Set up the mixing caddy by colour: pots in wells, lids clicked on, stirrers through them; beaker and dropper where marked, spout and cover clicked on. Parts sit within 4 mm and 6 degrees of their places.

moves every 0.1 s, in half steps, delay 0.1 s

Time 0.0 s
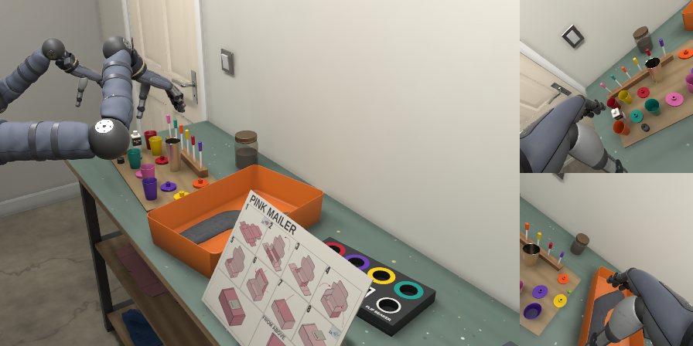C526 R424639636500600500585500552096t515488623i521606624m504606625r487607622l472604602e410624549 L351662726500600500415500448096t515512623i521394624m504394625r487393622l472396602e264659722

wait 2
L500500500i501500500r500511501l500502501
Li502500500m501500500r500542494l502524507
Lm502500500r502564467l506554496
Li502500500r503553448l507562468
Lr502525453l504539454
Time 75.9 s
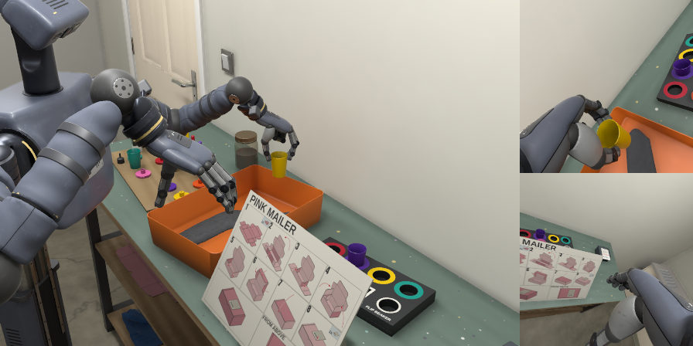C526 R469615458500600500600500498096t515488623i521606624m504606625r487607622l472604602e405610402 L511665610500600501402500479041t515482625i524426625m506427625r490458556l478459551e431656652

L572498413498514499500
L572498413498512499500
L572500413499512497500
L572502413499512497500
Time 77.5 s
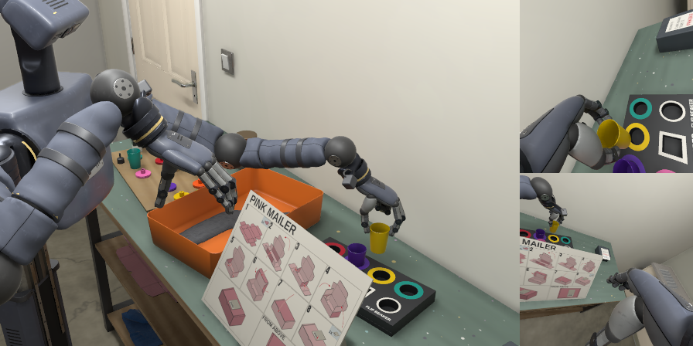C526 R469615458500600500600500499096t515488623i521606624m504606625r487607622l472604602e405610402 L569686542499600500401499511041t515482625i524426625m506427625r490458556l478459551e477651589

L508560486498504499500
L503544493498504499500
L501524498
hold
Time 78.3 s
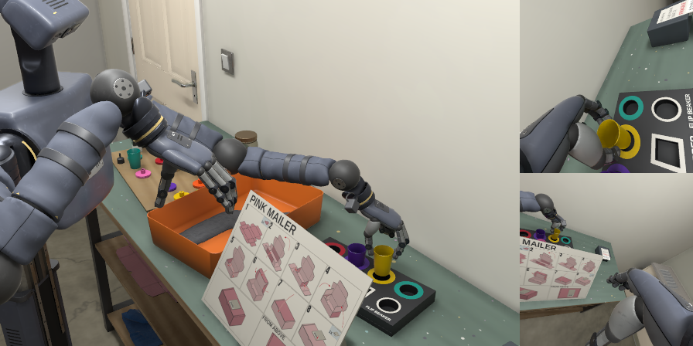C526 R469615458500600500600500499096t515488623i521606624m504606625r487607622l472604602e405610402 L571697539500600499401500515041t515482625i524426625m506427625r490458556l478459551e476652583

L498512499
L498516499
L500518500
L500522500
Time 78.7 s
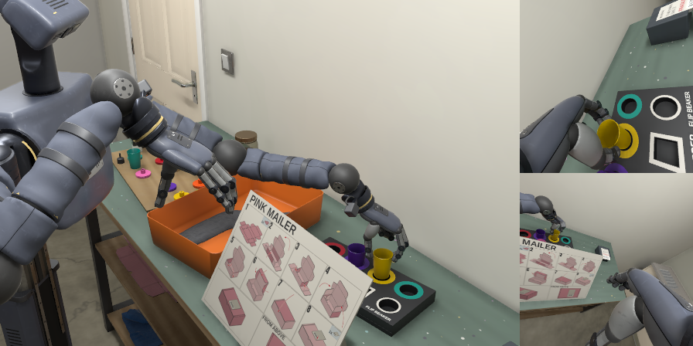C526 R469615458500600500600500499096t515488623i521606624m504606625r487607622l472604602e405610402 L571700540500600499401500514041t515482625i524426625m506427625r490458556l478459551e476653583

L500524500
L500520500
L500514500
hold
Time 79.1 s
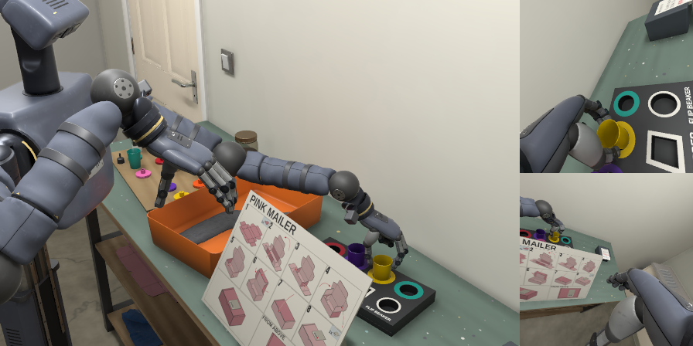C526 R469615458500600500600500499096t515488623i521606624m504606625r487607622l472604602e405610402 L571705539500600499401500515041t515482625i524426625m506427625r490458556l478459551e476653581

L499502502
hold
L500500500
hold
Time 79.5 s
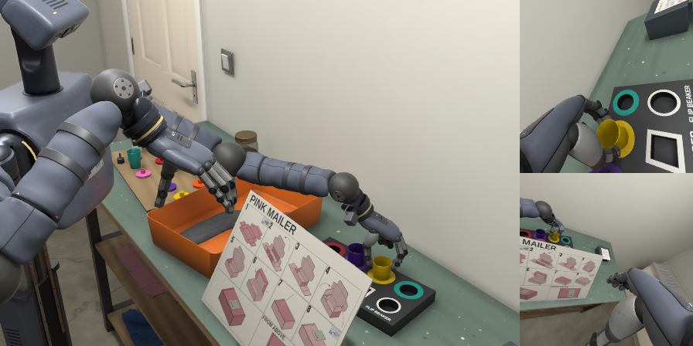C526 R469615458500600500600500499096t515488623i521606624m504606625r487607622l472604602e405610402 L571706539500600499401500515041t515482625i524426625m506427625r490458556l478459551e475654581

Lt501491498i499504499m500503499r500499500
L500498500t500497500i500501500m500501500r500499500
Lt500501500i500499500m500499500r500501500
Lt500502500i500498500m500498500r500501500
Lt500503500i500497500m500497500
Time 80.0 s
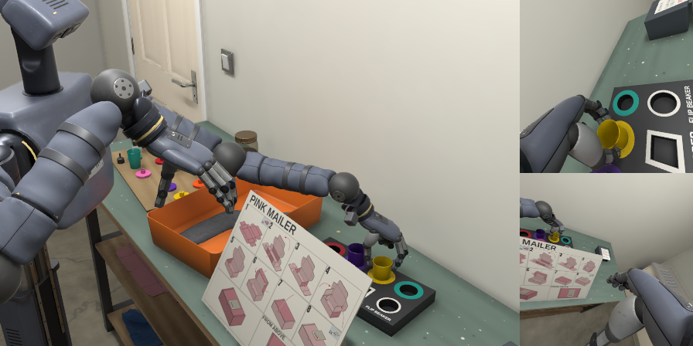C526 R469615458500600500600500499096t515488623i521606624m504606625r487607622l472604602e405610402 L571706539500600499401500515043t515484625i524425625m506425625r490458556l478459551e476654581

Lt500504500i500496500m500496500
Li500496500m500495500r500500503l500500503
Lr500501504l500501503
Li500498500r500501508l501502506
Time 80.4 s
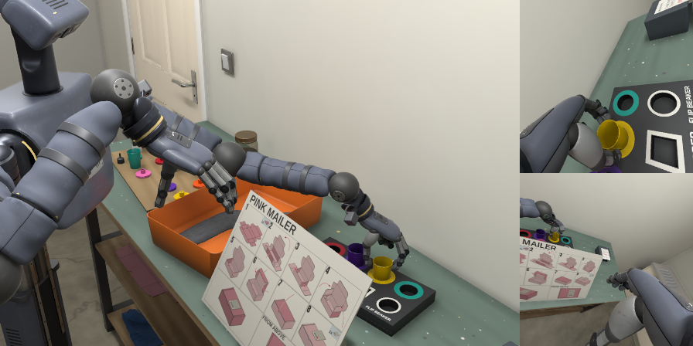C526 R469615458500600500600500499096t515488623i521606624m504606625r487607622l472604602e405610402 L571705539500600499401500515051t515487625i524421625m506421625r490458558l478459552e476654581

L499498502l500501504
Ll500500503
L499500502r500500502l500500502
Lt500499500r500500502
hold
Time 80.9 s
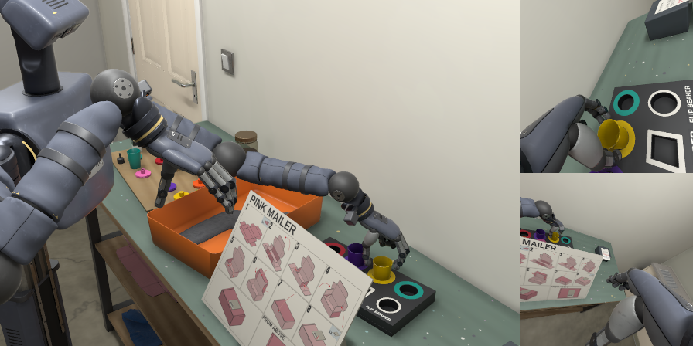C526 R469615458500600500600500499096t515488623i521606624m504606625r487607622l472604602e405610402 L571705540500600499401500515053t515488625i524420625m506419625r490459565l478460558e475654581

Ll500500501
L499486502
L498462504500498500500
L493440517500494500500l501500501
L486426538500488500500e501498548
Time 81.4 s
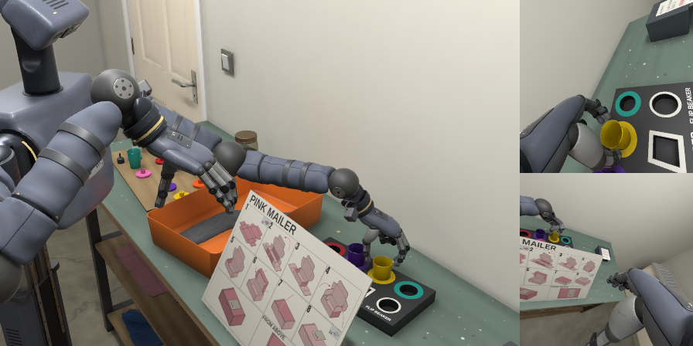C526 R469615458500600500600500499096t515488623i521606624m504606625r487607622l472604602e405610402 L571702540500600499401500514053t515487625i524420625m506419625r490459566l478460559e476653583

L480430563500484500500
L472442581500482500500
L467456592500482500500t500503500i500497500m500497500
L463468597499482502500
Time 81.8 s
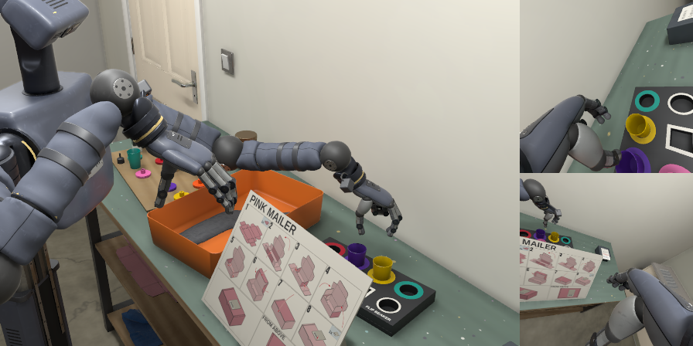C526 R469615458500600500600500499096t515488623i521606624m504606625r487607622l472604602e405610402 L566687552501600500400501503053t515487625i524419625m506419625r490459566l479460559e474655596

L460476598501482503500m500498500
L460480598501480503500
L458486599499480502500
L456490598500480500500
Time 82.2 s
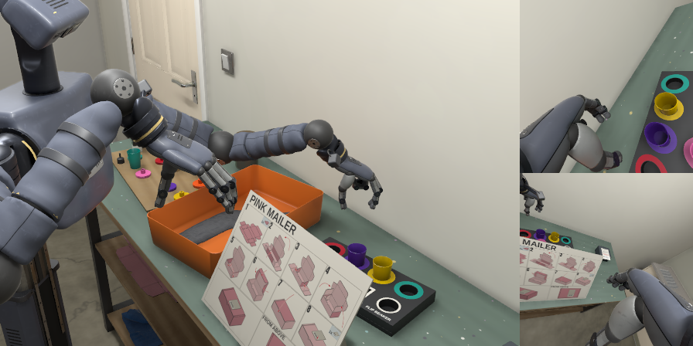C526 R469615458500600500600500499096t515488623i521606624m504606625r487607622l472604602e405610402 L558681573501600500401501489058t515490625i524417625m506417625r490459566l479460559e468658612

L456492598500480500500
L456494598499478502500e456496573
L452496597501478503500
L450498596502478501500
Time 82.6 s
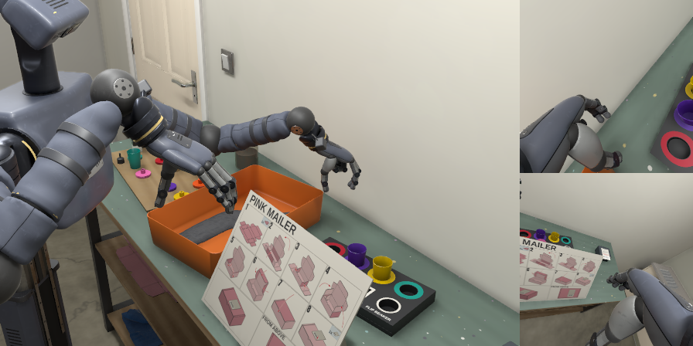C526 R469615458500600500600500499096t515488623i521606624m504606625r487607622l472604602e405610402 L548679595501600499404501473058t515490625i524417625m506417625r490459566l479460559e458659628

L448500595502478501500
L449500594499478502500
L447500593499478502500
L445500592500478500500
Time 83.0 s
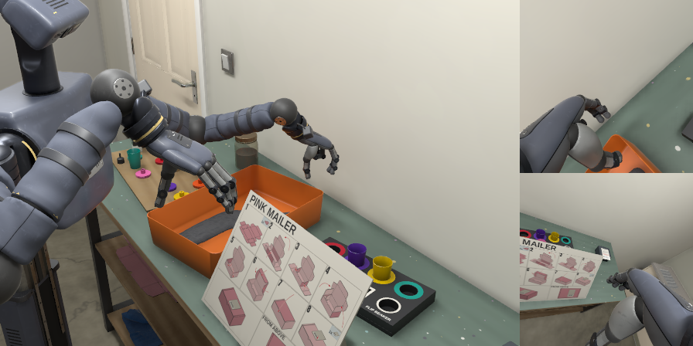C526 R469615458500600500600500499096t515488623i521606624m504606625r487607622l472604602e405610402 L537679616501600500409501458058t515490625i524417625m506417625r490459566l479460559e446657642

L444500591502478501500
L442500590502478501500
L440500590500476500500
L438500589499476502500
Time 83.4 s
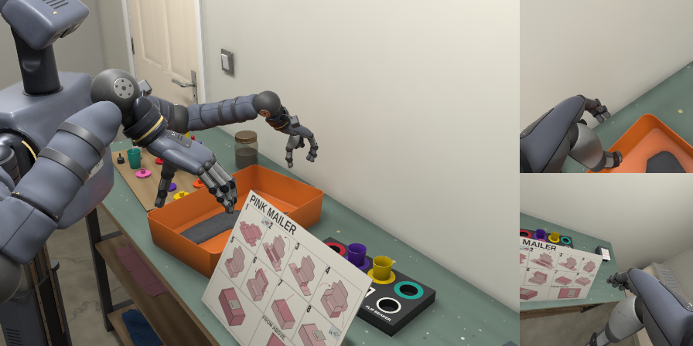C526 R469615458500600500600500499096t515488623i521606624m504606625r487607622l472604602e405610402 L524679636501600500418501443058t515490625i524417625m506417625r490459566l479460559e432652653

L438500589501476503500
L436500588502476501500
L434502587502476501500
L433502585501476503500
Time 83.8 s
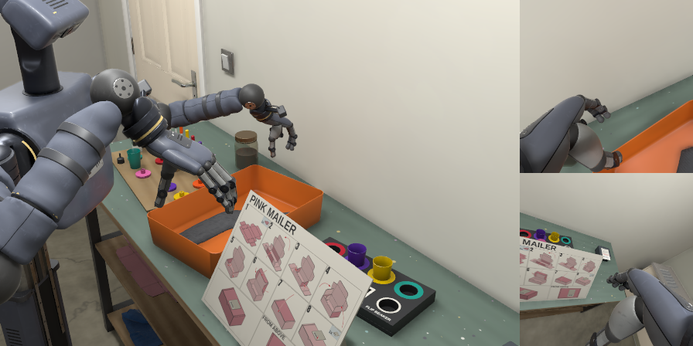C526 R469615458500600500600500499096t515488623i521606624m504606625r487607622l472604602e405610402 L511679655501600500429501429058t515490625i524417625m506417625r490459566l479460559e417654657

L431502584499476502500
L430502583500476500500
L428502582502476501500e449512493
L429502580501476503500e452506495
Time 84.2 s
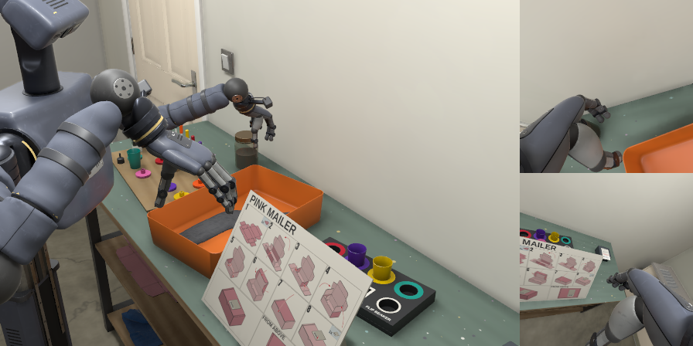C526 R469615458500600500600500499096t515488623i521606624m504606625r487607622l472604602e405610402 L496679673501600499443500418058t515490625i524417625m506417625r490459566l479460559e405659655

L427500580501476503500
L426500577502476501500
L424502576500476500500
L424500576500476500500
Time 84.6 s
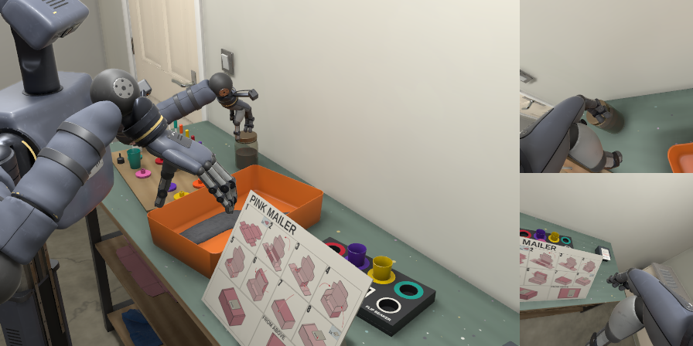C526 R469615458500600500600500499096t515488623i521606624m504606625r487607622l472604602e405610402 L480679691501600500459500409058t515490625i524417625m506417625r490459566l479460559e395661653

L423500574502478501500e465498496
L422500571502478501500e467496497
L419500572500478500500e472496494
L417502571500478500500e476496496
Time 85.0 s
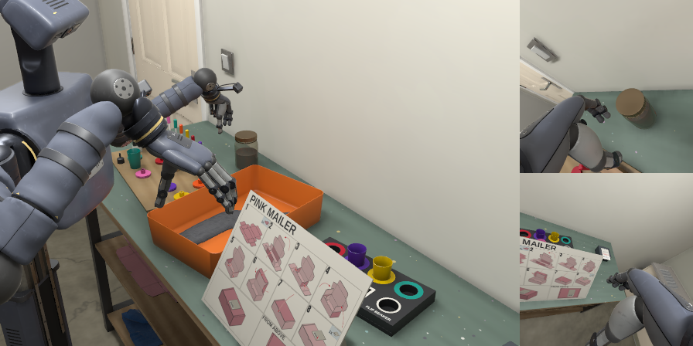C526 R469615458500600500600500499096t515488623i521606624m504606625r487607622l472604602e405610402 L463679707501600500475500403058t515490625i524417625m506417625r490459566l479460559e388661651

L418500569502478501500e477494499
L417500567501476503500
L415500566501478503500
L415500566502480501500
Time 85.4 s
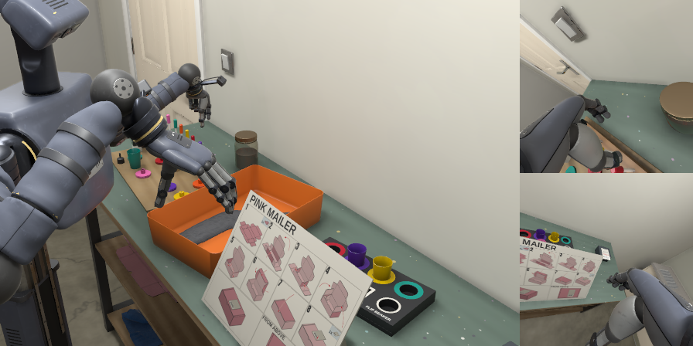C526 R469615458500600500600500499096t515488623i521606624m504606625r487607622l472604602e405610402 L444679722500600500492500400058t515490625i524417625m506417625r490459566l479460559e383660651

L414500563500480500500
L413500561500478500500e484482506
L413500561502478501500
L413502561502480501500
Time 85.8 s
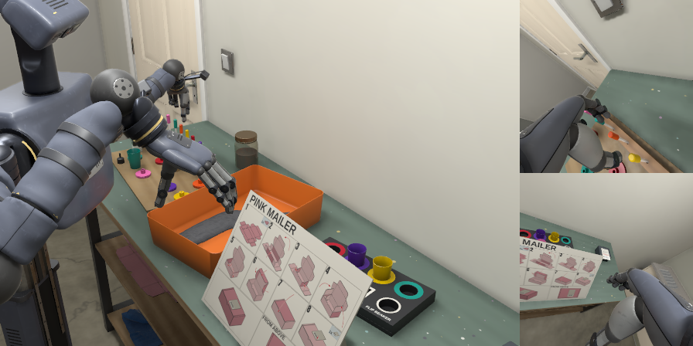C526 R469615458500600500600500499096t515488623i521606624m504606625r487607622l472604602e405610402 L425679736500600500508500400058t515490625i524417625m506417625r490459566l479460559e380657652

L411506560502482501500
L410512557502482501500
L414524554502482501500
L418538550502482501500
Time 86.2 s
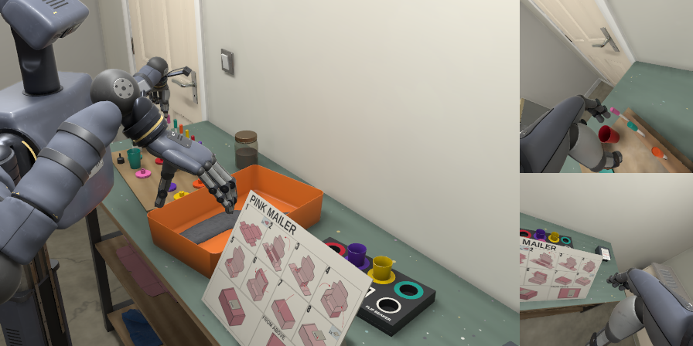C526 R469615458500600500600500499096t515488623i521606624m504606625r487607622l472604602e405610402 L406681749500600500522500403058t515490625i524417625m506417625r490459566l479460559e378653654

L431550540502484501500
L453558528502486501500
L476556516500490500500
L491548505500494500500
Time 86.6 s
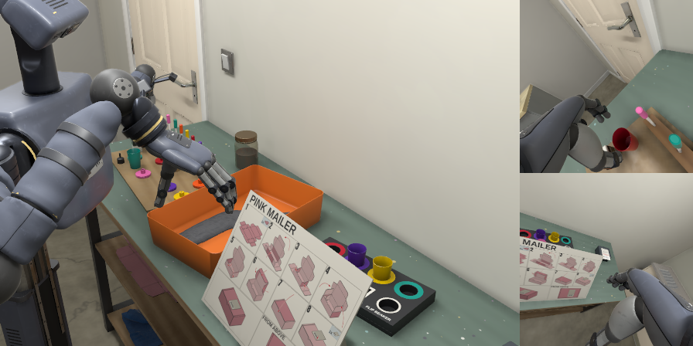C526 R469615458500600500600500499096t515488623i521606624m504606625r487607622l472604602e405610402 L391691758500600500534500406058t515490625i524417625m506417625r490459566l479460559e380650656

L499530502
hold
L501502498
hold
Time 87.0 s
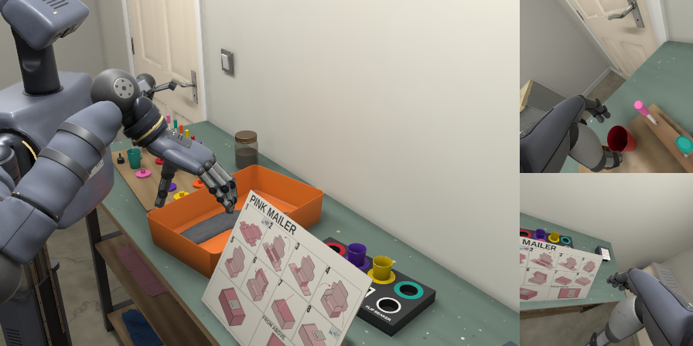C526 R469615458500600500600500499096t515488623i521606624m504606625r487607622l472604602e405610402 L390698759500600500536500407058t515490625i524417625m506417625r490459566l479460559e383651657

L500500500
L500506500
L500518500
L501528498
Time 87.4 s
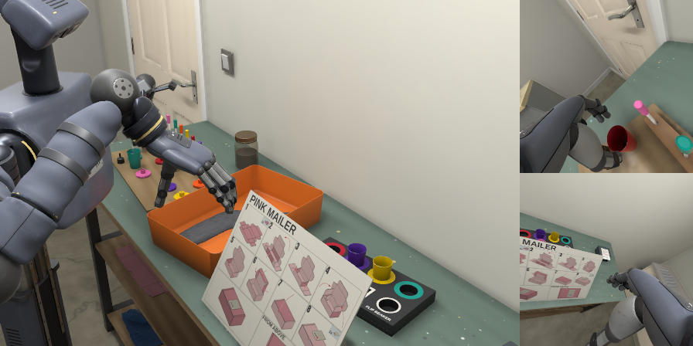C526 R469615458500600500600500499096t515488623i521606624m504606625r487607622l472604602e405610402 L390698759500600500536500407058t515490625i524417625m506417625r490459566l479460559e383651656

L500532500
L500530500t500495500i500505500m500505500
L502520501
L500512500i500505500m500505500
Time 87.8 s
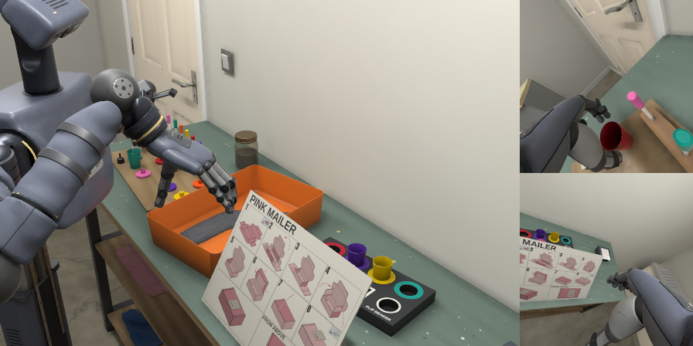C526 R469615458500600500600500499096t515488623i521606624m504606625r487607622l472604602e405610402 L390705759500600500536500407057t515489625i524417625m506418625r490459566l479460559e384653656

Lt500496500i500505500m500505500
Lt500496500i500505500m500505500
Lt500496500i500505500m500505500
Lt500496500i500505500m500505500
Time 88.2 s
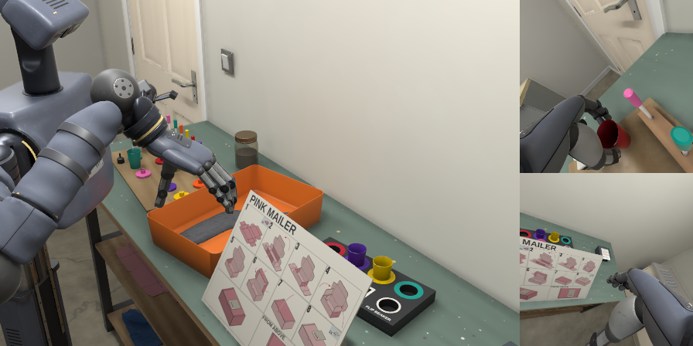C526 R469615458500600500600500499096t515488623i521606624m504606625r487607622l472604602e405610402 L390706759500600500536500407044t515484625i524424625m506424625r490459566l479460559e385653656

Lt500500499i500502500m500499500
Lt500495499m500502499r500500499
Lt501490498i500503499m500503498r500500497l500500498
Lt501487498i499505499m500506498
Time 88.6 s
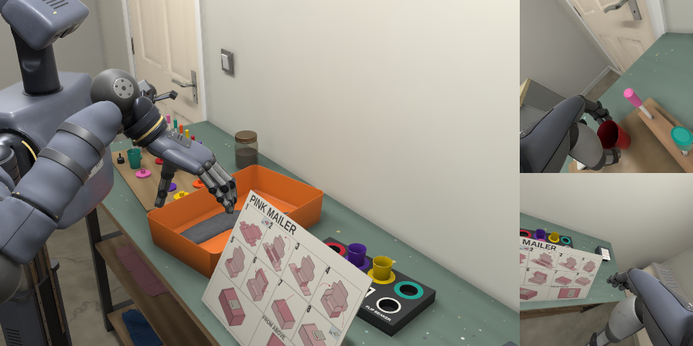C526 R469615458500600500600500499096t515488623i521606624m504606625r487607622l472604602e405610402 L390706759500600500536500407043t515484624i524427626m506425625r490459566l479460559e385653656

Lr500500497l500500497
Li499506499m500506499r500500497
Lr500500497l501500498
Lr500500497l501499498
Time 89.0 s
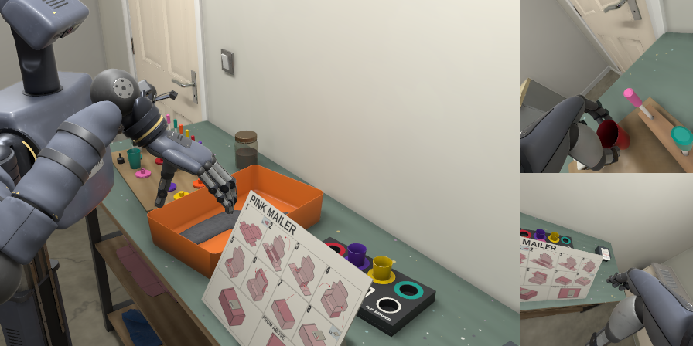C526 R469615458500600500600500499096t515488623i521606624m504606625r487607622l472604602e405610402 L390706759500600500536500407041t515482624i524427625m506426625r490459562l479460556e385653656

L499500497
Lr500500497l500500498
hold
Lr500499497l500500498
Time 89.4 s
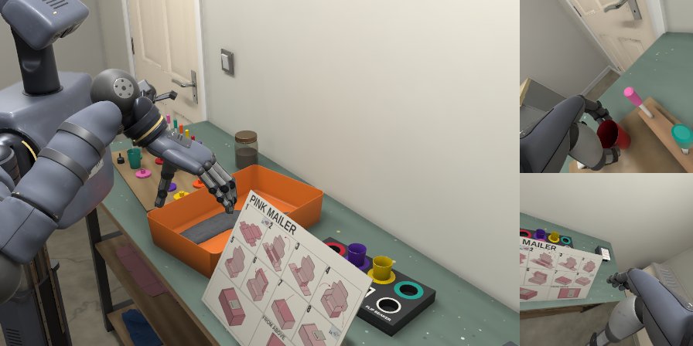C526 R469615458500600500600500499096t515488623i521606624m504606625r487607622l472604602e405610402 L389706758500600500536500407040t515482624i524427625m506426625r490459559l479460554e384653656

hold
hold
Lr499499499l500499499e490490502
Le483484504
L498496499
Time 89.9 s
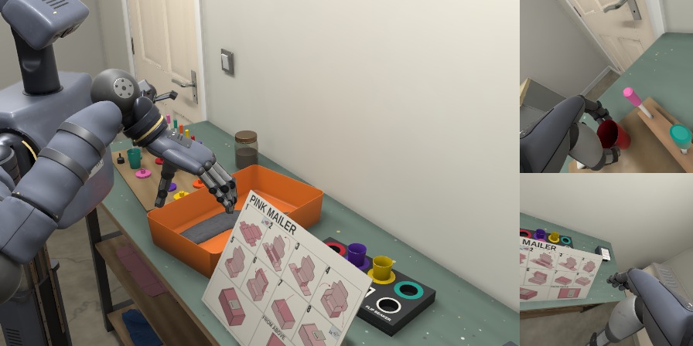C526 R469615458500600500600500499096t515488623i521606624m504606625r487607622l472604602e405610402 L390706758500600500536500407040t515482624i524427625m506426625r490458557l479459552e384652656

L500476500500502500500
L503450499500504500500
L506424492500508500500
L514406482500514500500
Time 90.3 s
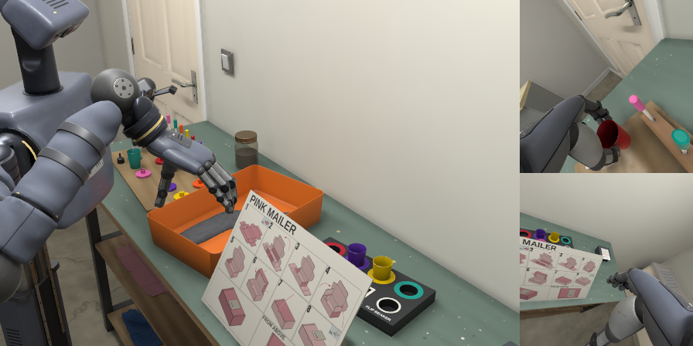C526 R469615458500600500600500499096t515488623i521606624m504606625r487607622l472604602e405610402 L390699758500600500534500406040t515482624i524427625m506426625r490458556l478459552e380650656

L527402468500516500500e475504487
L536408457500516500500
L548422444500518500500
L556434435500518500500e496524485
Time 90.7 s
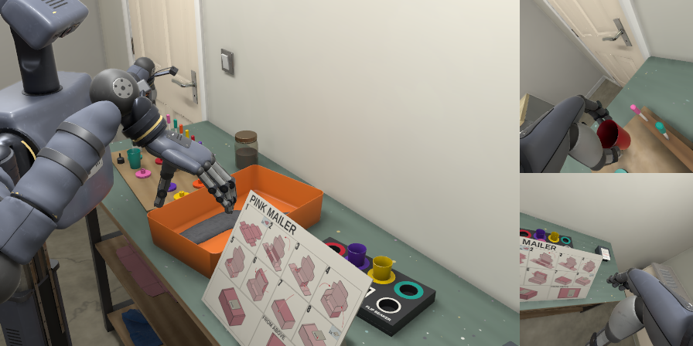C526 R469615458500600500600500498096t515488623i521606624m504606625r487607622l472604602e405610402 L396679751500600501523501403040t515482624i524427625m506426625r490458556l478459552e374650654

L562448426498518499500e507532483
L565460424498518499500
L569470421498520499500
L570480417498520499500
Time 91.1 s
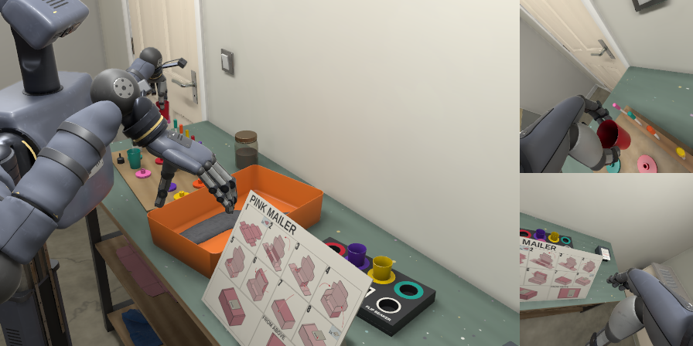C526 R469615458500600500600500499096t515488623i521606624m504606625r487607622l472604602e405610402 L410668735500600501509501400040t515482624i524427625m506426625r490458556l478459552e373656650

L573486416498520499500
L573492416497520501500e501514492
L575494417497522501500e495504496
L573498416498522499500e500504496
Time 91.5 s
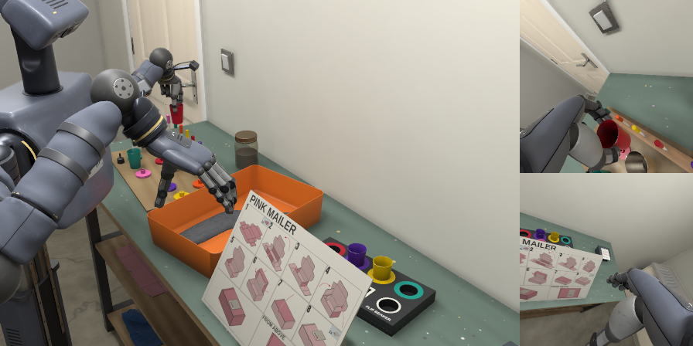C526 R469615458500600500600500499096t515488623i521606624m504606625r487607622l472604602e405610402 L426665716500600501494501400040t515482624i524427625m506426625r490458556l478459552e373660647

L571500415498520499500e508510497
L573502416498520499500e517512501
L573502416498522499500e521510502
L573500416498522499500e524506506
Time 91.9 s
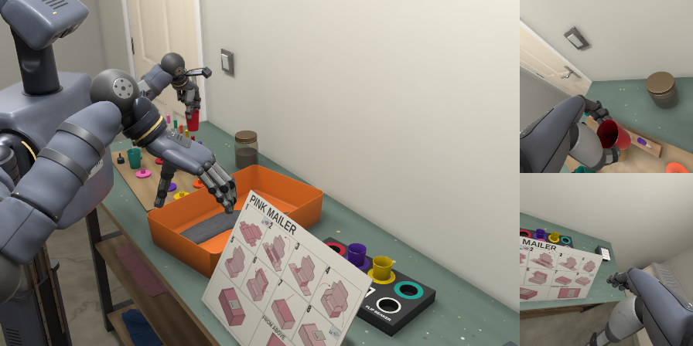C526 R469615458500600500600500499096t515488623i521606624m504606625r487607622l472604602e405610402 L441665698500600501478501402040t515482624i524427625m506426625r490458556l478459552e374661646

L571500415498522499500
L569500414498522499500
L569500414498522499500e534496517
L571498415498522499500e528472532
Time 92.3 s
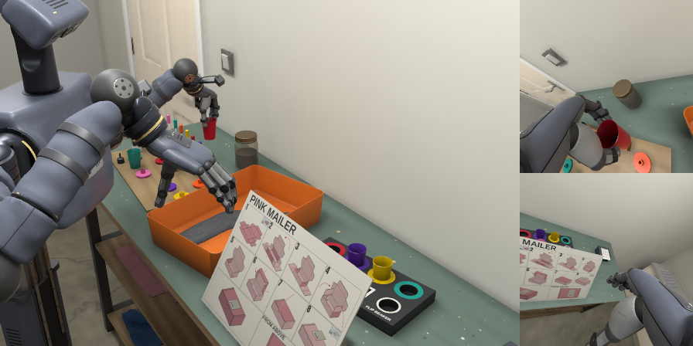C526 R469615458500600500600500499096t515488623i521606624m504606625r487607622l472604602e405610402 L457665679500600501462501407040t515482624i524427625m506426625r490458556l478459552e380662648

L569498414500524500500e533466536
L569500416500524500500e546476530
L569500416498522499500e563490520
L569500414498522499500e571490517
